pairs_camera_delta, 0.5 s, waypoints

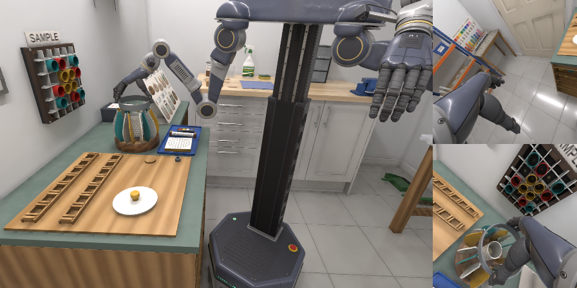R -337 -175 963, -8 89 44, -99 -2 -14, 96, tips 14 -22 118, 22 111 121, 4 113 121, -12 110 120, -28 105 102. L 328 -77 478, -5 89 45, 55 -35 76, 96, tips 15 12 123, 21 -106 124, 4 -106 125, -13 -107 122, -28 -104 102. Base. Camera 485, 5 -89 -44

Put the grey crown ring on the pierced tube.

R: position x=-3 y=-1 z=+6 rotation rx=+0.1 ry=+0.1 rz=+0.2 thumb thumb_x=-1 thumb_y=+10 thumb_z=+3 index index_x=-2 index_y=-16 index_z=+5 middle middle_x=+0 middle_y=-6 middle_z=+1 ring ring_x=+0 ring_y=-4 ring_z=+1 little little_x=+0 little_y=+0 little_z=+0 | L: position x=+0 y=+0 z=+0 | base forward=+0 left=+0 turn_left=+0.0
